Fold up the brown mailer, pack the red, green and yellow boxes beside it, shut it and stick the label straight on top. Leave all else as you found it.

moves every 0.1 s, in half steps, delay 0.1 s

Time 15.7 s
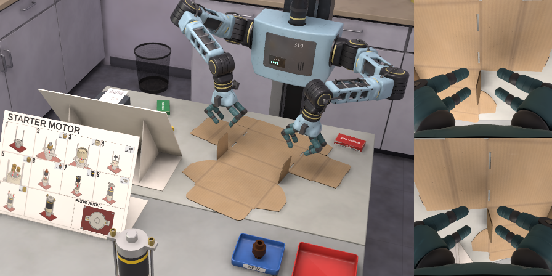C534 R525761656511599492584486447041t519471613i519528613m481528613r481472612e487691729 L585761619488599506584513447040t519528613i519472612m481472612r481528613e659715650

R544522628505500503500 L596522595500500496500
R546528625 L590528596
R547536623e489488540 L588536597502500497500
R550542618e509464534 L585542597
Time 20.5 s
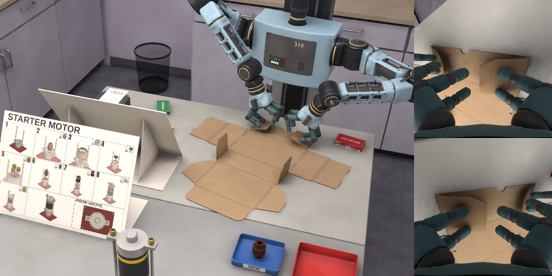C534 R565777676538589477576455453040t519472612i519528613m481528613r481472612e502676727 L587777662462589524576545453040t519528612i519472612m481472612r481528612e683723661

R484478511505500510500e505482518 L514478493493500488500t500501501
R470446521514500523500e500470540 L530448483486500477500
R448424536520500532500t500498501r500498501e491462563 L550424470480500468500t500502501
R432420547522500536500t500498501e485464571 L566420459478500464500t500501501
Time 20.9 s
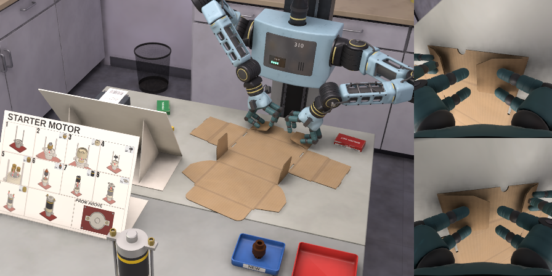C534 R563776677535591478577458452040t519472612i519528613m481528613r481472612e503674729 L589776661465591522577542452040t519528612i519472612m481472612r481528612e683723661

R415424548523500534500t500499500e473478568 L573424445478500464500
R401432539522498533500e466490564 L574432429478500467500
R389454521517500525500 L566452409484500473500t500500499
R378478509513500518500 L558478395489500481500
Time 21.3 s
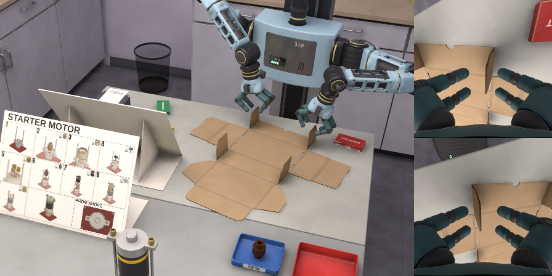C534 R551764683519598488583478448041t519471613i519528613m481528613r481472613e500670740 L600764653481598511583522448041t519529613i519472612m481472612r481528613e684717662

R371500498507500512500e440536535 L553498384
R367514493506500509500e421558530 L549512379495500492500
R366524490e411580528 L547520378495500492500
R366532490e411596528 L546528380
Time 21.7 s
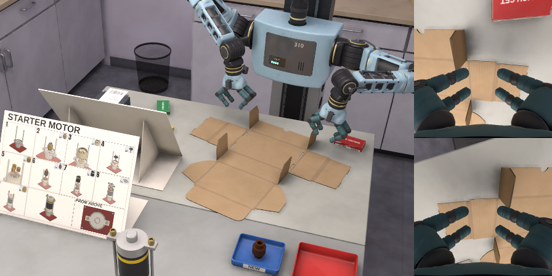C534 R529763683511599493584487448041t519472613i519528613m481528613r481471613e487677748 L609763633489599507584513447040t519528612i519472612m481472612r481528613e684717661

R371542491e417606525 L544540383
R379550492e430604524 L541548391
R412542496501502506500e453576517 L531540422
R448528500 L521526456
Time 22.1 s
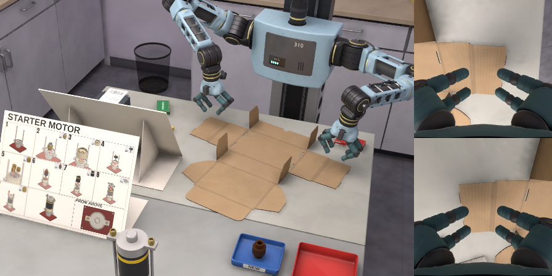C534 R512768681511599494585488448041t519472613i519528613m481528613r481471613e477689752 L615768617491599507584512447040t519528612i519472612m481472612r481528613e681718660

L511510483
hold
hold
R499500502500500500500
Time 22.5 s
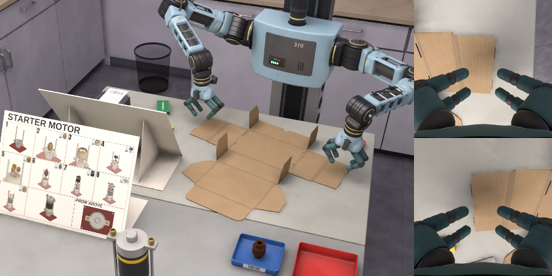C534 R506771681509599494584489447041t519472613i519528613m481528613r481471613e474695753 L617771612491599506584511447040t519528612i519472612m481472612r481528613e680719659

hold
hold
R500532500e493524488 L498532499
R499564497e486546481 L498564496
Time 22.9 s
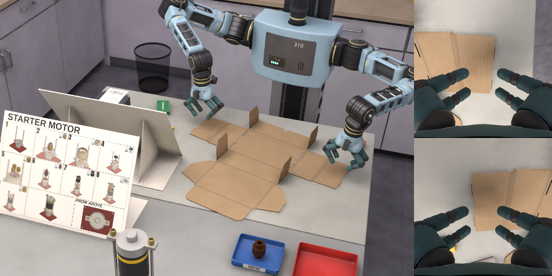C534 R506771681509599495584489447041t519472613i519528613m481528613r481471613e474695753 L617771611491599506584510447040t519528612i519472612m481472612r481528613e680719659

R500578496e484558478 L496578495
R503568495e486552481 L494568498
R510542495e492538483 L488542507
R519520493e497524482 L484520514
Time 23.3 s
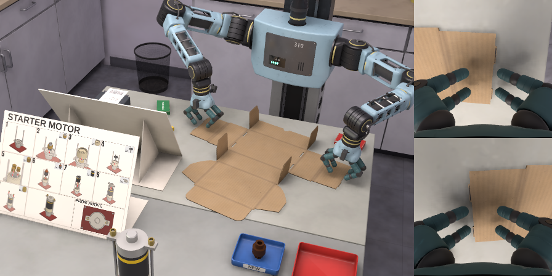C534 R506781680509599495584490447041t519472613i519528613m481528613r481471613e472702750 L617781610491599506584510447040t519528612i519472612m481472612r481528613e679722658

R523508491e501514479 L482508517
R522506488t500499501 L479504515t500501501
R516494489 L484494511
R513480491 L486480507t500501501r500501501
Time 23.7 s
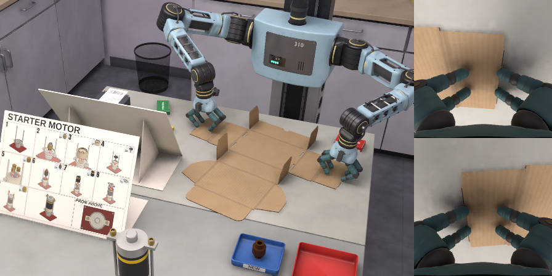C534 R508783679508600495584490447041t519472612i519528613m481528613r481472612e472705747 L615783612492600505584509447040t519528612i519472612m481472612r481528612e678722657

R512468493 L488468507
R510456495 L488454507
R517446496t500503498r500503498 L486444515t500497498r500497498
R522442492t500504497r500504497 L478442519
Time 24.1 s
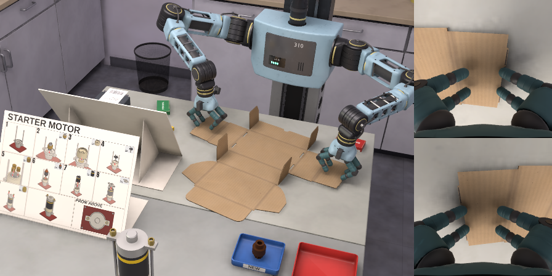C534 R509779678509600495584490447043t519469615i519528613m481528613r481469615e472704747 L614779612492600505584510447043t519531615i519472612m481472612r481531615e678721657

R530444486 L472446522t500496497r500496497
R536448480t500504497r500504497 L463450524r500496496
R542456475t500504497r500504497 L456456529t500496496r500496496
R541466477t500504497r500504497 L458466528t500496496r500496496e484484492
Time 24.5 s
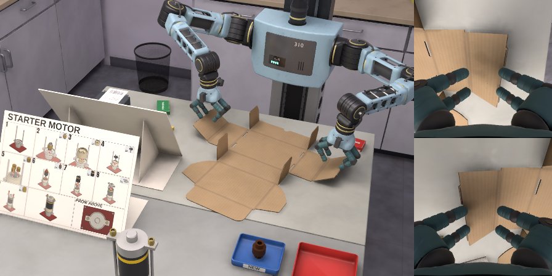C534 R512770676508600495584490447042t519471613i519528613m481528613r481471613e473700746 L611770614492600505584509447042t519530614i519472612m481472612r481530614e677719657

R509490497495500492500 L490490508503500507500e498496499
R470514521491500487500 L531516482507498512500t500499499r500499499e521508511
R438540541487500482500t500501500 L563540462511498519500e538518522
R429558547486500477500t500500501r500500501 L570556457514500523500t500501501r500501501
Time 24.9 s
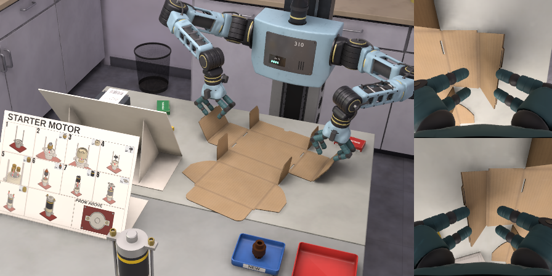C534 R513768675512599492584486448038t519474611i519528613m481528613r481474611e472702749 L609768615489599507584513448038t519526610i519472612m481472612r481526610e678718657

R447572538485500476500t500498502r500498502 L554570471514500526500t500502502r500502502
R473576520486500477500e482548550 L530574486514500523500t500502502r500502502
R502558501487500480500t500498501r500498501 L501558503512500522500r500502502
R520532487489500484500 L480534513510500518500t500501501
